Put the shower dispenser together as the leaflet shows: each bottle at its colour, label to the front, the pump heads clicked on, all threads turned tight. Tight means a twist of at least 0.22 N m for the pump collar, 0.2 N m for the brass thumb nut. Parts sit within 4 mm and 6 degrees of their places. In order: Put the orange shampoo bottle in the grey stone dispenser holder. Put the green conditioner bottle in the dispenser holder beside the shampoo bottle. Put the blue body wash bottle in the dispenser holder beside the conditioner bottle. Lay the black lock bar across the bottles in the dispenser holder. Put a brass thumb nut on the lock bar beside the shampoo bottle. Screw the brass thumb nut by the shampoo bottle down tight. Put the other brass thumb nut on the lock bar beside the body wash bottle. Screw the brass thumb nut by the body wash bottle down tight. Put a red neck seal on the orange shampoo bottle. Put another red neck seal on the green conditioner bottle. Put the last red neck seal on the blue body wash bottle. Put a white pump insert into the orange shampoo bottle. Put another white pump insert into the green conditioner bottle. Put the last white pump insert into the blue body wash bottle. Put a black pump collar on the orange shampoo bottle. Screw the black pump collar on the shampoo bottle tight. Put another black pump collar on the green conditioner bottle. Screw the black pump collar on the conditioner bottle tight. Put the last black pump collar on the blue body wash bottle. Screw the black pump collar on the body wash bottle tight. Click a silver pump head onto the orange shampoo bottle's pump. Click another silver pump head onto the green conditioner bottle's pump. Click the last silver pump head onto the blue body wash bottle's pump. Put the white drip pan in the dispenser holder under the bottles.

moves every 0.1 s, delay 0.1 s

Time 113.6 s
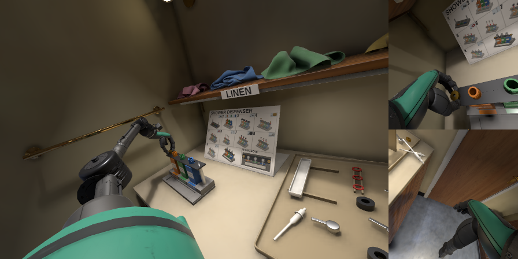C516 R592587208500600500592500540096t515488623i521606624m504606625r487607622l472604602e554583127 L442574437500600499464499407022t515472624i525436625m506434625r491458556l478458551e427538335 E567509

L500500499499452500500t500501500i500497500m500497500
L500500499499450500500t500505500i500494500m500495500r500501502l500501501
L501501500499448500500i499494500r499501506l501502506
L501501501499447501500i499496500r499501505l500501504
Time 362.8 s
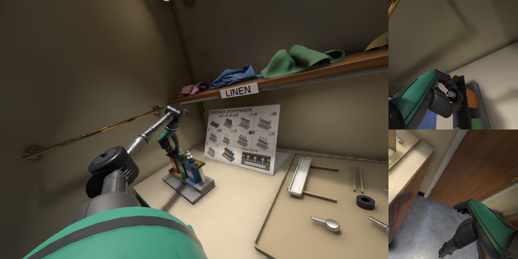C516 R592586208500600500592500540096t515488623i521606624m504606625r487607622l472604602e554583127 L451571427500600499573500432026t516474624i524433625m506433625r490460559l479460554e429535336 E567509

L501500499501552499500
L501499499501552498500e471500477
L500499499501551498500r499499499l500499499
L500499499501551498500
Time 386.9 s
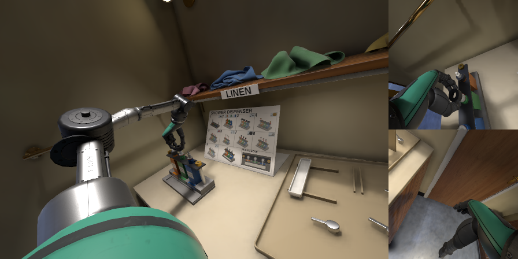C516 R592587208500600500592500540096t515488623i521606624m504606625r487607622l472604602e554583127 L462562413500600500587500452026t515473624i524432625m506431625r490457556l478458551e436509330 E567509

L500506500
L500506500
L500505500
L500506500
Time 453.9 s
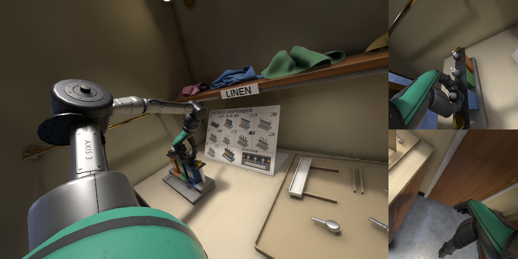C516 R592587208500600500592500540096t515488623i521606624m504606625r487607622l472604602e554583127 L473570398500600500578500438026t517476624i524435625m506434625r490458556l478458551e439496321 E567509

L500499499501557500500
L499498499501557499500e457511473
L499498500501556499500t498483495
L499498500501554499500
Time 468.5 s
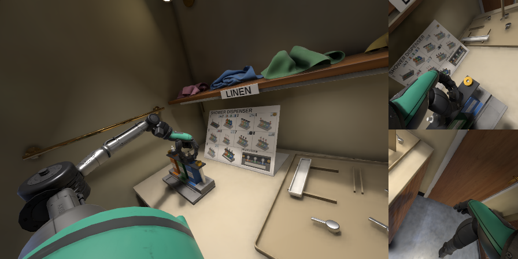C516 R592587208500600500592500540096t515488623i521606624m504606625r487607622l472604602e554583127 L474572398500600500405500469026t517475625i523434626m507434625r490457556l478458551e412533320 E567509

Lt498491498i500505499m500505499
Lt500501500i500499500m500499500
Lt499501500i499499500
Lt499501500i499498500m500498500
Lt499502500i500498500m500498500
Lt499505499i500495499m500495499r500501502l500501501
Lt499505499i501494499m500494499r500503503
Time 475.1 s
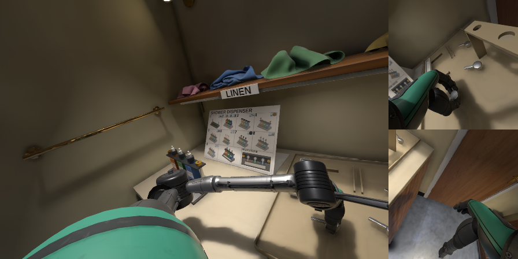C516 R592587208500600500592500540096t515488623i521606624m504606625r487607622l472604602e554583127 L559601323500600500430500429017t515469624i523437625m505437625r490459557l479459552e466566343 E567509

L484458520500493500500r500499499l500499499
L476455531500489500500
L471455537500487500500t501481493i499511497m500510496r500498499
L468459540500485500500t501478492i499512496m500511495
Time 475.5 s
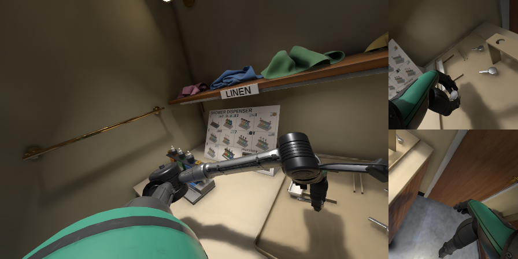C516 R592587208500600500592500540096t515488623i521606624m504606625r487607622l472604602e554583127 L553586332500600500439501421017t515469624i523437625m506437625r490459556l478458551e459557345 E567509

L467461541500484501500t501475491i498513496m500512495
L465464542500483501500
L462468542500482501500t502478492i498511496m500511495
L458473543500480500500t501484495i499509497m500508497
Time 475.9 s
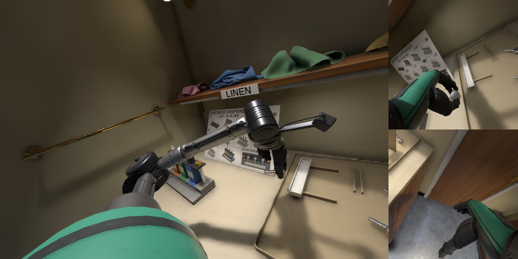C516 R592587208500600500592500540096t515488623i521606624m504606625r487607622l472604602e554583127 L539571349500600500458500409017t515469624i523437625m506437625r490457556l478458551e446544344 E567509

L456477543500480500500e466468485
L454480543500479501500e468474484
L453483543500479501500t501482494m500509496e472478483
L452486542500479500500t502479493i498511497m500510496e475479482
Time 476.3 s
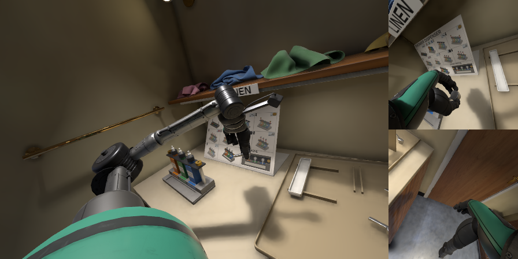C516 R592587208500600500592500540096t515488623i521606624m504606625r487607622l472604602e554583127 L518561369500600500489500401017t515469624i524437625m506437625r490457556l478458551e432533337 E567509

L451489541500479500500t502481493i498510497e478483483
L450490542500479500500t501483495i498509498m500508497
L450492542500480501500t502481493i498510496m500510496
L450494542501480501500t502478492i498512496m500511496
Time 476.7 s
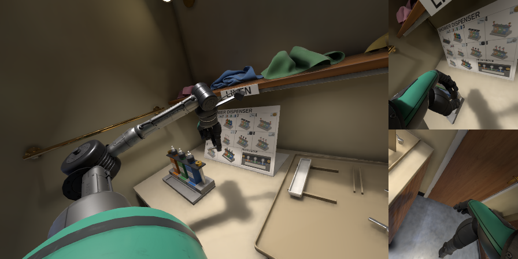C516 R592587208500600500592500540096t515488623i521606624m504606625r487607622l472604602e554583127 L501557384501600499515499401017t515469624i523437625m506437625r490457556l478458551e425527331 E567509

L450494542501481501500t503475490i498513495m499512494
L450494542500482500500m499512495
L451495542500483500500
L451496543501484501500
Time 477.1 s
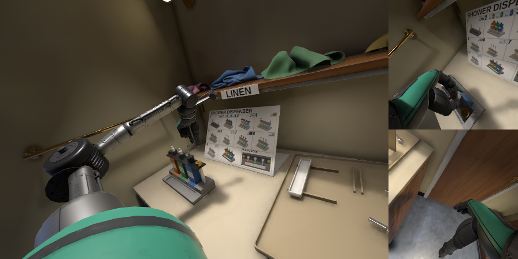C516 R592587208500600500592500540096t515488623i521606624m504606625r487607622l472604602e554583127 L480555401501600499540499408016t515469623i523437625m505437625r490457556l478458551e422524328 E567509

L452498545501486501500
L454499544500489501500
L457501543500491501500
L464503537501494501500
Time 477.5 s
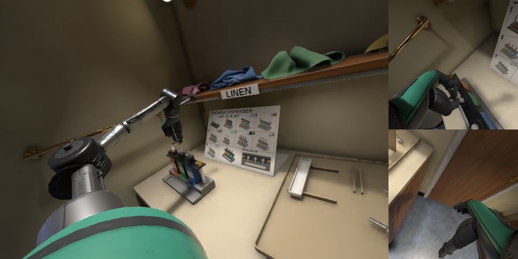C516 R592587208500600500592500540096t515488623i521606624m504606625r487607622l472604602e554583127 L461554418500600499556499417016t515469623i523437625m505437625r490457556l478458551e426525331 E567509

L474505528
L485505517
hold
hold
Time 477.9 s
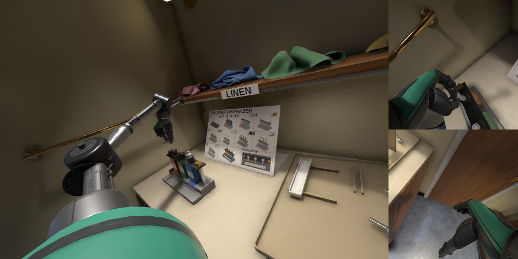C516 R592587208500600500592500540096t515488623i521606624m504606625r487607622l472604602e554583127 L451555428500600500560500420016t515469623i523437625m505437625r490457556l478458551e429527333 E567509

L501499500t501484495i499510497m500509497
Li499509497
L500500500t501484495
L501501498500503500500
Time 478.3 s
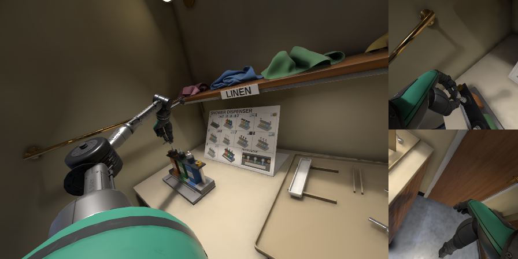C516 R592587208500600500592500540096t515488623i521606624m504606625r487607622l472604602e554583127 L451555428499600500559500420017t515469624i524437625m505437625r490457556l478458551e429527333 E567509

L501502497500505500500
L500504497
L500506499
L500506500
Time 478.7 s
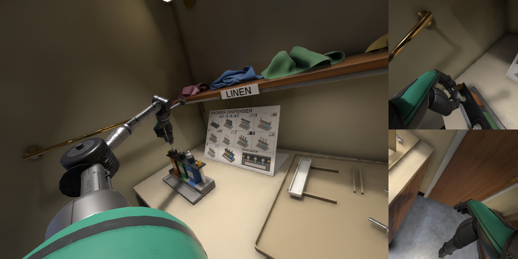C516 R592587208500600500592500540096t515488623i521606624m504606625r487607622l472604602e554583127 L451557428499600500556501417017t515470624i524437625m505437625r490457556l478458551e427527332 E567509

L500506500
L500506499
L500505499
L500506500t502482494i498509497
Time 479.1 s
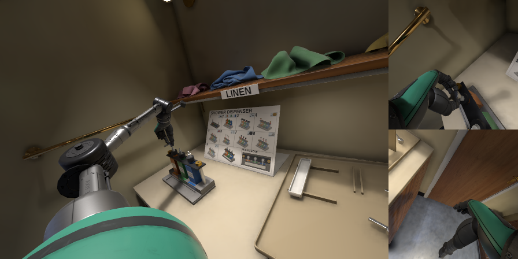C516 R592587208500600500592500540096t515488623i521606624m504606625r487607622l472604602e554583127 L451559428499600500556501417017t515470624i524437625m505437625r490457556l478458551e426527332 E567509

L500500500t502479492i498511496m500510495
Lt502478492m500511495
L500500501i498512496
hold
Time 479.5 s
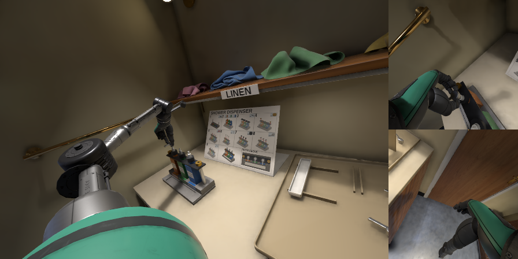C516 R592587208500600500592500540096t515488623i521606624m504606625r487607622l472604602e554583127 L451559427499600500556500417017t515469624i524438625m506438625r490457556l478458551e426527332 E567509

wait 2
Lt502482494i498509497m500508497
L501500501t501483495
hold
L500501501
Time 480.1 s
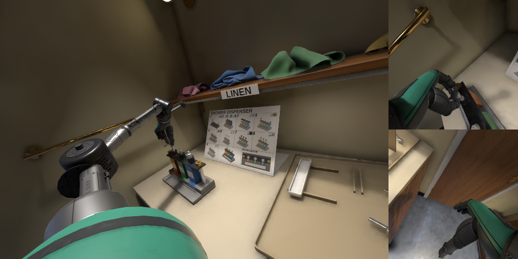C516 R592587208500600500592500540096t515488623i521606624m504606625r487607622l472604602e554583127 L451559428499600500556500417017t515470624i523438625m506438625r490457556l478458551e427527332 E567509

L499501501
L498500501
L498500500t502479493i498510497m500509496
L498500499t502481494i498509497m501508497
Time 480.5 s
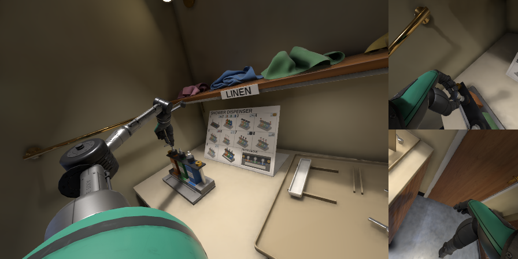C516 R592587208500600500592500540096t515488623i521606624m504606625r487607622l472604602e554583127 L451559428499600500556500417017t515470624i523437625m506437625r490457556l478458551e426527332 E567509

L499500497t502482494
L501500497i499509497
L502500498
L503500500
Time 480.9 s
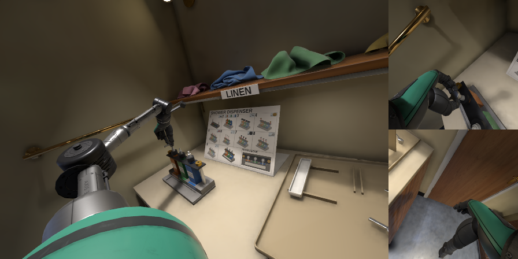C516 R592587208500600500592500540096t515488623i521606624m504606625r487607622l472604602e554583127 L451559427499600500556501417017t515470624i524437625m507437625r490457556l478458551e426527331 E567509

Lt502481494i498510497
L502501501m499509496
L501501502t502480493
L500500501t502479492i498511496m499510495
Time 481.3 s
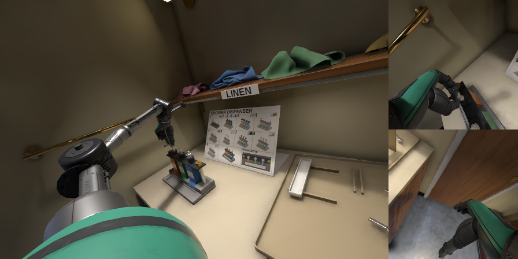C516 R592587208500600500592500540096t515488623i521606624m504606625r487607622l472604602e554583127 L452559428499600500556500417017t515470624i523437625m506437625r490457556l478458551e427527332 E567509

L498500500t503476491i498513496m500511496
Lt503475490i498513495m500512495
L499500500
hold
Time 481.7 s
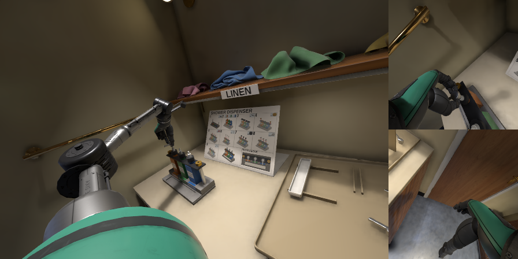C516 R592587208500600500592500540096t515488623i521606624m504606625r487607622l472604602e554583127 L451559427499600500556500417017t515469624i523437625m507437625r490457556l478458551e426527332 E567509

hold
L500501500
L500504500
L500506500
hold
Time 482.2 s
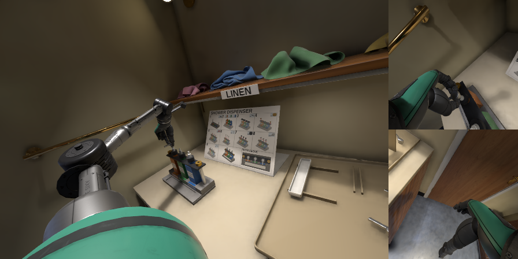C516 R592587208500600500592500540096t515488623i521606624m504606625r487607622l472604602e554583127 L451560428499600500556501417017t515469623i523437625m507437625r490457556l478458551e426527332 E567509

L500500501
hold
hold
hold
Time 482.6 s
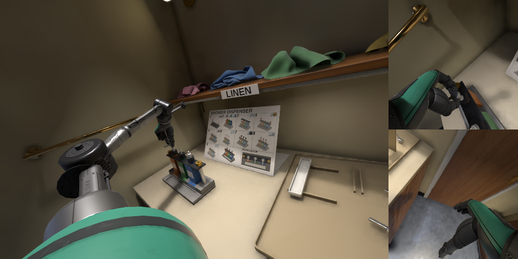C516 R592587208500600500592500540096t515488623i521606624m504606625r487607622l472604602e554583127 L451560427499600500556500417017t515469624i523437625m507437625r490457556l478458551e426527332 E567509

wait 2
Lt504472489i498515495m499513494
L500501500t504470487i498516494m499515493
L500504500t504469487
L500506500
L500508500
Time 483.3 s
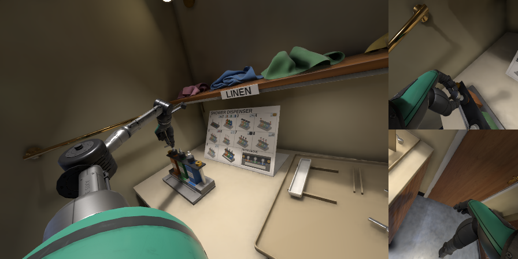C516 R592587208500600500592500540096t515488623i521606624m504606625r487607622l472604602e554583127 L451561428500600501556501417017t515469624i524438625m507437624r490457556l478458551e426527332 E567509

L500510500
L500512500
L501512501
hold
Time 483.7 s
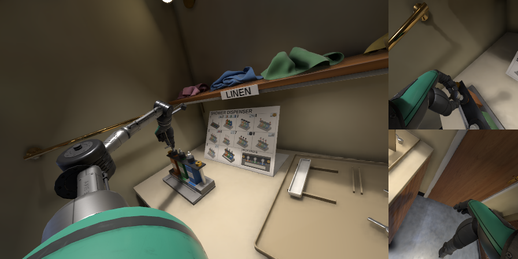C516 R592587208500600500592500540096t515488623i521606624m504606625r487607622l472604602e554583128 L451562428500600501556501417017t515469624i524438625m507438624r490457556l478458551e425527332 E567509

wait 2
L500505501
L500502501
hold
Lt505468486
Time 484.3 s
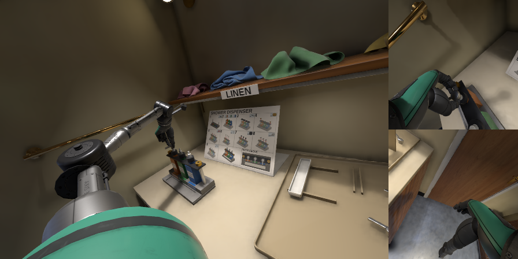C516 R592587208500600500592500540096t515488623i521606624m504606625r487607622l472604602e554583127 L451562428500600500556501417017t515469624i524438625m507438624r490457556l478458551e426527332 E567509

hold
hold
L501501500
L501499500
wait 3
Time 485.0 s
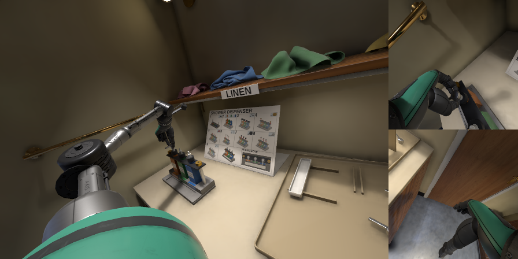C516 R592587208500600500592500540096t515488623i521606624m504606625r487607622l472604602e554583127 L451562427499600500556500417017t515469624i524438625m507438624r490457556l478458551e426527331 E567509

L500499500
hold
L500498500
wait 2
L500500500500495500500
L500501500500491500500
hold
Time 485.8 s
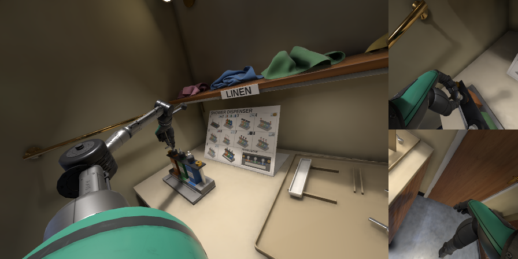C516 R592587208500600500592500540096t515488623i521606624m504606625r487607622l472604602e554583127 L451562428500600500561500420017t514469624i524438625m507437624r490457556l478458551e427527333 E567509

hold
L500501500500501500500
L500501500500502500500
hold
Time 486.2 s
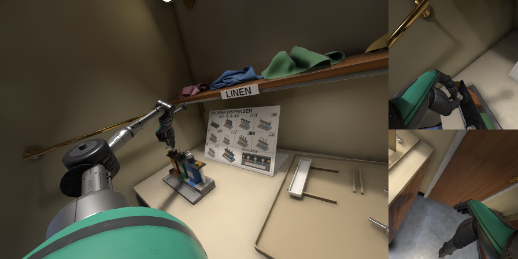C516 R592587208500600500592500540096t515488623i521606624m504606625r487607622l472604602e554583127 L451562428500600500561501421017t515469624i524438625m507437624r490457556l478458551e427527333 E567509

L499501500499501500500
hold
hold
hold
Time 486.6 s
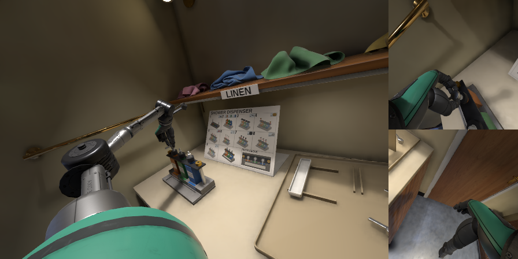C516 R592587208500600500592500540096t515488623i521606624m504606625r487607622l472604602e554583127 L451562427500600500560500420017t515470624i524438625m507437625r490457556l478458551e427527333 E567509

Lt503483495i499508498m499507498
Lt499500500i500501500m500501500
L500500500t500501500i500499500m500499500
Lt500501500i500498500m500498500
Lt500501500i500498500m500498500
Lt500502500i500497500m500497500
Lt500504500i500497500m501496500
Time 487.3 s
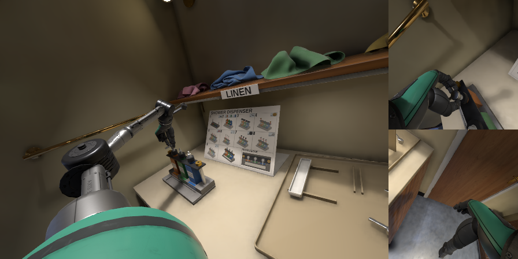C516 R592587208500600500592500540096t515488623i521606624m504606625r487607622l472604602e554583127 L451562427499600499560500420022t515472624i524435625m507435625r490457556l478458551e427527333 E567509

Lm500498500
Lm500498500r500502503l500500502
L500500500i500499500m499499500r500502506l501502505
Lr500502506l501503505
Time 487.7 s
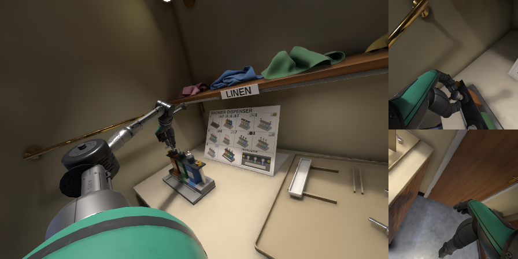C516 R592587208500600500592500540096t515488623i521606624m504606625r487607622l472604602e554583127 L451562427499600499560500420029t515476624i524432625m507431625r490459559l478459553e427527333 E567509

Lr500500502l501502504
Li499499500r500500502l500500503
Lr500500502l500500502
Lr500501503l500500502
